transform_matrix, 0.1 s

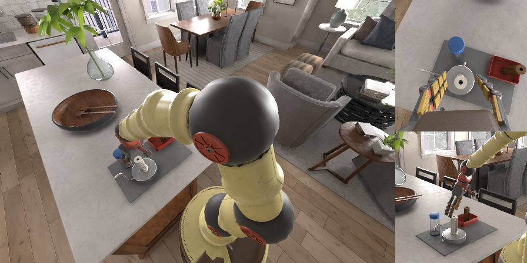R 510 72 189, 35 5 -94, 29 -96 5, 79. Camera 24 136 834, 43 -46 -77, -73 -68 0
matrix: 0.892 0.291 0.346 0.510 0.291 -0.955 0.053 0.072 0.346 0.054 -0.937 0.189; gripper: 0.079

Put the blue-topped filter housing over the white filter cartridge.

matrix: 0.865 0.410 0.288 0.531 0.416 -0.908 0.043 0.081 0.279 0.082 -0.957 0.200; gripper: 0.090
